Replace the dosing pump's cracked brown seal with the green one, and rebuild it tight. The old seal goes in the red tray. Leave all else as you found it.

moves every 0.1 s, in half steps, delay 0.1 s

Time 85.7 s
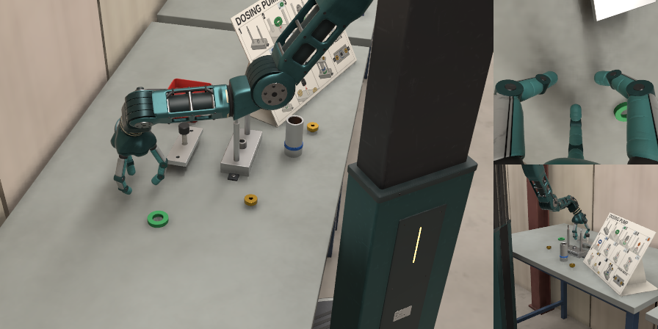C538 R444759573500600500551500414059t500463653i533519653m467519653e517692569

R500496500
R502482501e500482500
R502468501e500466500
R500464500e500460500
R500472500e500470500
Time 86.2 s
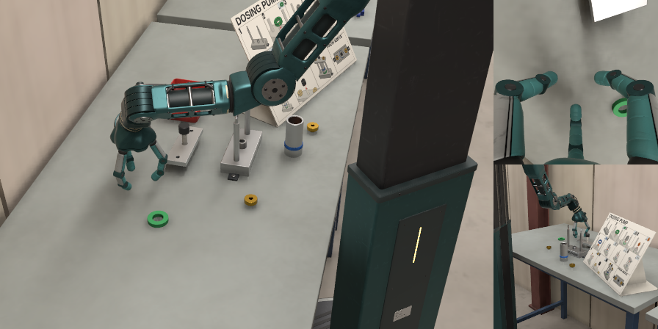C538 R444755573500600500551500414059t500463653i533519653m467519653e517689570

R500484500e500484500
R500496500
hold
hold
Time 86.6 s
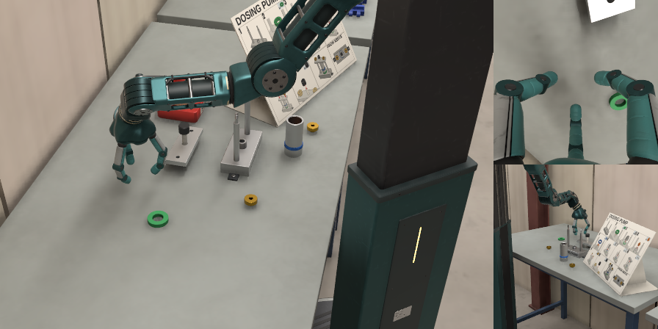C538 R444751573500600500551500414059t500463653i533519653m467519653e517685569

hold
B497500500
B486500500
B470500500
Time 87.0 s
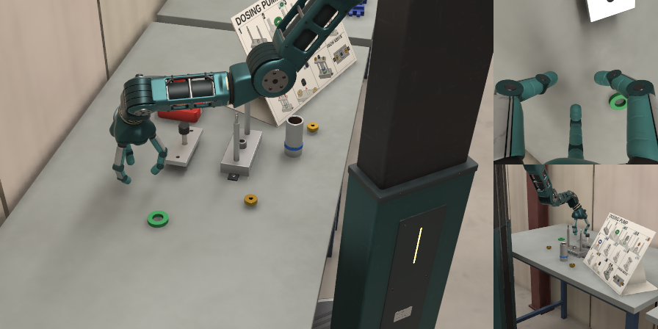C538 R444752573500600500551500414059t500463653i533519653m467519653e518685569

B456500501
B450500501
B451500501
B458500501
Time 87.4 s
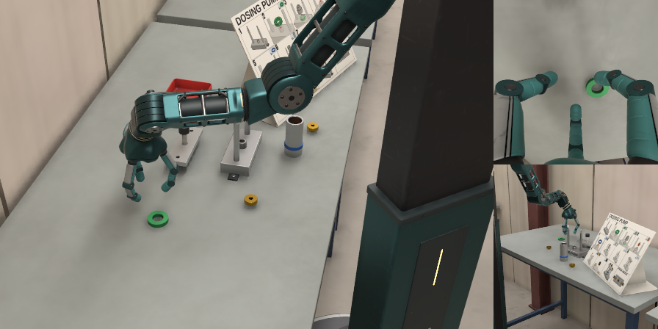C538 R453751555500600500551500414059t500463653i533519653m467519653e525685554

B471500500
hold
hold
hold
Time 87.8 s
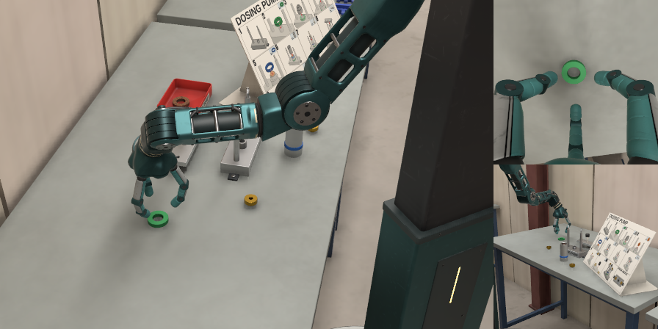C538 R458751545500600500551500414059t500463653i533519653m467519653e531685542

hold
hold
hold
R503512495502514501500
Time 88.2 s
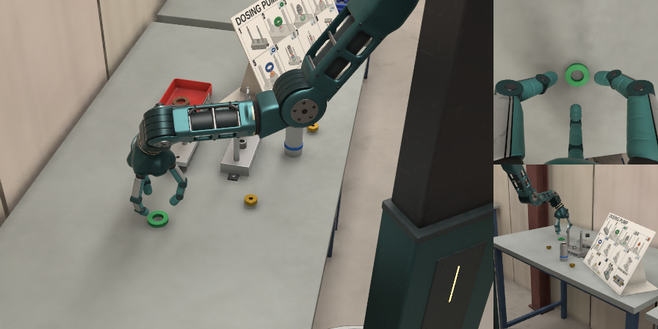C538 R457751547500600500551500414059t500463653i533519653m467519653e530685543

R504528498502528501500
R503540499500524500500
R500542500500514500500
R501536498500506500500
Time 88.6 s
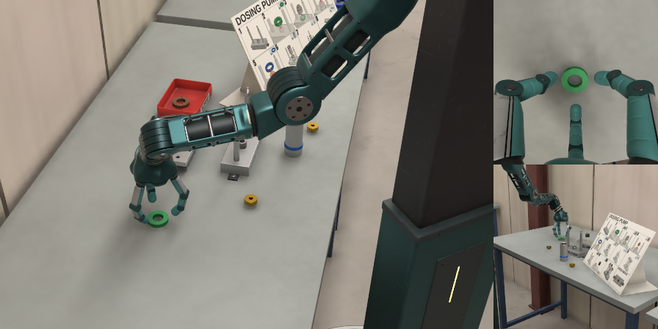C538 R458758546500600500538500407059t500463653i533519653m467519653e527682541

R501524496
R501512498
hold
hold
